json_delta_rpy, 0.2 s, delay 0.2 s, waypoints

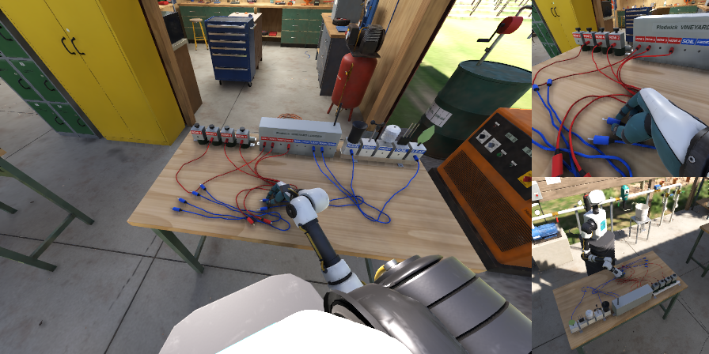R 456 -203 14, 22 60 -77, 94 -35 0, 1, tips 16 35 124, 16 58 125, 6 44 71, -10 41 63, -21 39 57. Base. Head -22 48. Camera 69 -33 635, 61 -25 -75, -37 -93 0

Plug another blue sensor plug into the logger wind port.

{"arm": {"position": {"x": -0.3, "y": 0.2, "z": -0.4}, "rotation": {"roll": -0.1, "pitch": 0.0, "yaw": 0.0}, "grip": 0.00, "thumb": {"thumb_x": 0.0, "thumb_y": 16.7, "thumb_z": -6.2}, "index": {"index_x": 3.0, "index_y": -15.1, "index_z": -6.0}, "middle": {"middle_x": 0.0, "middle_y": -0.1, "middle_z": -2.3}, "ring": {"ring_x": -0.1, "ring_y": 0.1, "ring_z": -1.5}, "little": {"little_x": 0.4, "little_y": 0.8, "little_z": -1.5}}, "base": {"forward": 0.0, "left": -0.1, "turn_left": 0.0}}
